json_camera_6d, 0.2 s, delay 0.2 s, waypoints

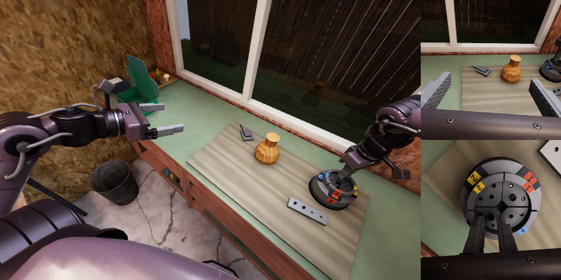R 482 125 586, 1 68 73, -97 20 -17, 16. L -117 -66 461, 78 -19 60, 58 58 -58, 110. Base. Camera 633, 0 -68 -74
{"right": {"position": [0.482, 0.125, 0.586], "rotation": [0.261, 0.707, -0.657, -0.965, 0.196, -0.173], "gripper": 0.016}, "left": {"position": [-0.117, -0.066, 0.461], "rotation": [0.234, -0.795, -0.559, 0.579, 0.576, -0.577], "gripper": 0.110}, "base": [0.000, 0.000, 0.000]}

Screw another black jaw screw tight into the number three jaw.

{"right": {"position": [0.482, 0.125, 0.586], "rotation": [0.922, 0.280, -0.266, -0.387, 0.682, -0.621], "gripper": 0.016}, "left": {"position": [-0.118, -0.066, 0.462], "rotation": [0.234, -0.795, -0.560, 0.579, 0.577, -0.577], "gripper": 0.110}, "base": [0.000, 0.001, 0.000]}
